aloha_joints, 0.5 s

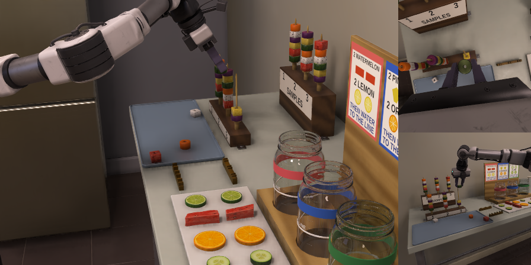R joints 32 105 -78 100 -99 83 58, 807 192 217, 49 11 -87, 22 -97 0, 31. Torso joints 624. Base. Camera 839 -1265 643, -6 92 -39, 100 5 -4
[0.563, 1.826, -1.355, 1.754, -1.724, 1.450, 1.007, 0.28, 0.624, 0.000, 0.000, 0.000]

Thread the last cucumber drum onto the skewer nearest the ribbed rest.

[0.549, 1.831, -1.355, 1.712, -1.722, 1.447, 0.979, 0.24, 0.624, 0.000, 0.000, 0.000]
